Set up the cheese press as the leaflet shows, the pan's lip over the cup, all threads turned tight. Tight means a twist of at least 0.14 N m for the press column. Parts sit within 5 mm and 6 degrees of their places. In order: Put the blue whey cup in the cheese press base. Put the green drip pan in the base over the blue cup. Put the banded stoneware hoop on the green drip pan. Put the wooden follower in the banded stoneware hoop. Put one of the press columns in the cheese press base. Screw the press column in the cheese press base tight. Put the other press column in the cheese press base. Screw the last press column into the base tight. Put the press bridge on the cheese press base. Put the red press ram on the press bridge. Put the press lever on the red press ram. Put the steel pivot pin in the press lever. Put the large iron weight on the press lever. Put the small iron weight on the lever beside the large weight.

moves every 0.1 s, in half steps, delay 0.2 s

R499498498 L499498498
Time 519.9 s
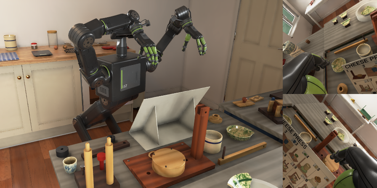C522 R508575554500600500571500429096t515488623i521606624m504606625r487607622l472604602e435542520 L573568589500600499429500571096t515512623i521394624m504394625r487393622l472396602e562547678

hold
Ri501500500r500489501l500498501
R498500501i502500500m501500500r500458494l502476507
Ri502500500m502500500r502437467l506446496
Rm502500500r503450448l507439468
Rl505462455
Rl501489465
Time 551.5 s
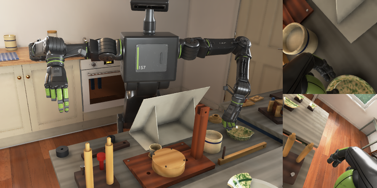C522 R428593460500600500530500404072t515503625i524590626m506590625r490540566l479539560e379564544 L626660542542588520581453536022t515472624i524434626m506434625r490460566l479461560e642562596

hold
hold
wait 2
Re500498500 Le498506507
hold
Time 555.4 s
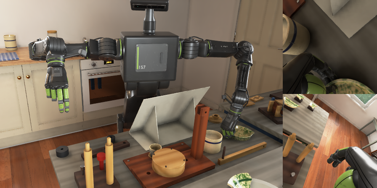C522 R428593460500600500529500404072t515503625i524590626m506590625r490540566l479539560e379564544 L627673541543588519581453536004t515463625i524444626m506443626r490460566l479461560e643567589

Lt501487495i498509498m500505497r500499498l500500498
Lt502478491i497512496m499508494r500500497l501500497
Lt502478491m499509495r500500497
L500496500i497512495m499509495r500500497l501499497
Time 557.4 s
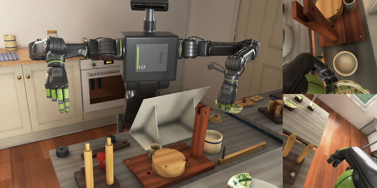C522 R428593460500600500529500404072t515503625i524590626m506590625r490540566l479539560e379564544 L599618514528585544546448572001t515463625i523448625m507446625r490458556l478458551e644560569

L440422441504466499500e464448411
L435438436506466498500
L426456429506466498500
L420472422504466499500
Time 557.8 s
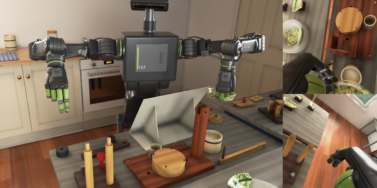C522 R428594460500600500529500404072t515503625i524590626m506590625r490540566l479539560e379564544 L586599501516584552526446580001t515463625i523448625m507446625r490458556l478458551e639549550

L417484419504464499500
L416488417504464501500e421478413
L417488419502466501500e415480421
L419490420502466501500e411486429
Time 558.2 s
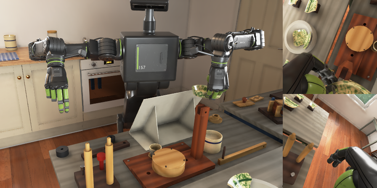C522 R428594460500600500529500404072t515503625i524590626m506590625r490540566l479539560e379564544 L568592484502582557503443582001t514463625i523448625m507446625r490458556l478458551e625542529

L428504430504466501500t504477491m499508497r500499500
L443524442504466501500
L464556463502464501500
L483582480502464501500
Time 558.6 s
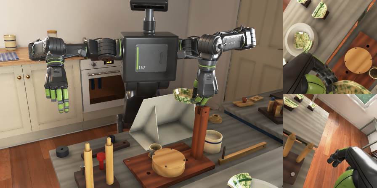C522 R428594460500600500529500404072t515503625i524590626m506590625r490540566l479539560e379564544 L550591466487581558482441579001t515463625i523448625m507446625r490457556l478458551e606539513

L498604494503466503500e498546486
L502616501503466503500e506552492
L506620505502464501500e503558491
L504618505502466501500e502562493
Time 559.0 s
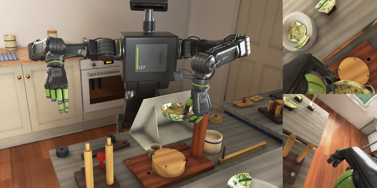C522 R428594460500600500529500404072t515503625i524590626m506590625r490540566l479539560e379564544 L543612460469579553460439568001t515463625i523448625m506446625r490457556l478458551e602550507

L504608507503470503500e501556496
L504594505503472503500e498550494
L503568503502478501500e495540497
L503542503500486500500e493524496
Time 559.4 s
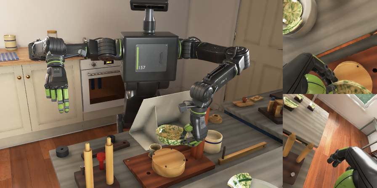C522 R428594460500600500529500404072t515503625i524590626m506590625r490540566l479539560e379564544 L543635460457578546447437557001t515463625i523448625m506446625r490457556l478458551e602560506

L503516503
hold
hold
hold
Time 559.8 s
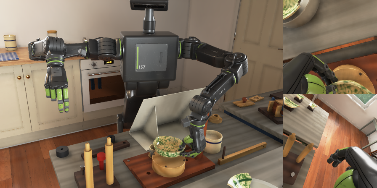C522 R428593460500600500529500404072t515503625i524590626m506590625r490540566l479539560e379563544 L543646460452578541441437551001t515463625i523448625m506446625r490457556l478458551e602565506

L503496503501500502500
hold
L501498502502500501500
L502502501502498501500
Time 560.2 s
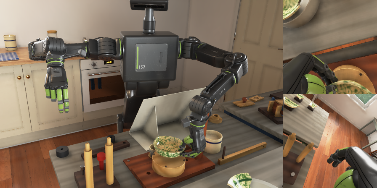C522 R428594460500600500529500404072t515503625i524590626m506590625r490540566l479539560e379563544 L544646460452578541441437551001t515463625i523448625m506446625r490457556l478458551e602565506

L502506501502498501500t505477491
L504506501502498499500
L504506501502496499500
L504508501502496499500
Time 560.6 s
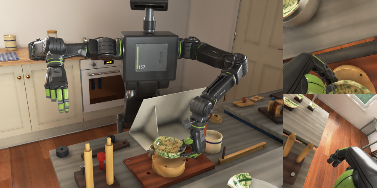C522 R428594460500600500529500404072t515503625i524590626m506590625r490540566l479539560e379563544 L544648460452577542441436549001t515463625i523448625m506446625r490457556l478458551e601567506

L504508501502496501500
L504506499502496501500
L504506499502496499500
L502508501504498499500
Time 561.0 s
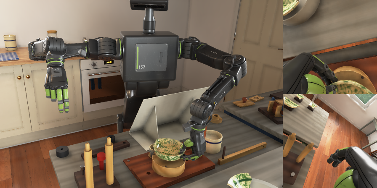C522 R428594460500600500529500404072t515503625i524590626m506590625r490540566l479539560e379563544 L544650459451577541439436547001t515463625i523448625m506446625r490457556l478458551e601568506

L503508503
L502508501501498502500
L502508501
L501508502
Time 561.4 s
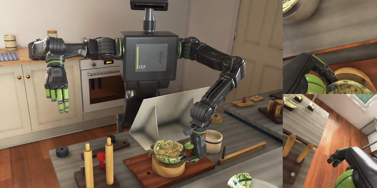C522 R428594460500600500529500404072t515503625i524590626m506590625r490540566l479539560e379563544 L545652459451576542438436545001t515463625i523447625m506446625r490457556l478458551e600570505

L501508502
L501508504
L503506503
L503506503
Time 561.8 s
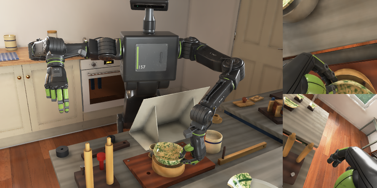C522 R428594460500600500529500404072t515503625i524590626m506590625r490540566l479539560e379563544 L544655459450576541438436544001t515463625i523447625m506446625r490457556l478458551e599571505

L502504501
L502496501t505476490i498510496m499506497
hold
hold
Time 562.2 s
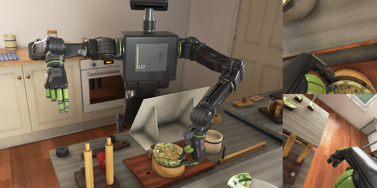C522 R428594460500600500529500404072t515503625i524590626m506590625r490540566l479539560e379563544 L545656459450576541438436544001t515463625i523448625m506446625r490457556l478458551e599572505

hold
L501496504
hold
L501498504500500500500t503484494i498507497m500504498
